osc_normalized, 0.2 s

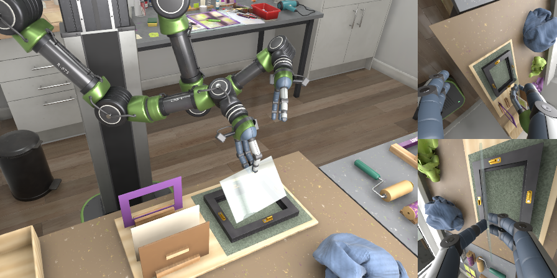R 506 327 151, 50 11 -86, -86 -9 -51, 0, tips 0 -6 144, 12 7 146, -12 7 146. L 365 491 204, 48 -22 -85, 77 -36 53, 126, tips 0 75 145, 12 -74 147, -12 -74 147. Base. Camera 1157 -65 809, -75 29 -60, 35 94 1

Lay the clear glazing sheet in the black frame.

[0.000, 0.004, -0.001, 0.000, 0.000, 0.000, 1.00, 0.000, 0.000, 0.000, 0.000, 0.000, 0.000, 0.000, 0.000, 0.000, 0.000, 0.000, 0.000, 0.000, 0.000, 0.000, -1.00, 0.000, 0.000, 0.000, 0.000, 0.000, 0.000, 0.000, 0.000, 0.000, 0.000, 0.000, 0.000]
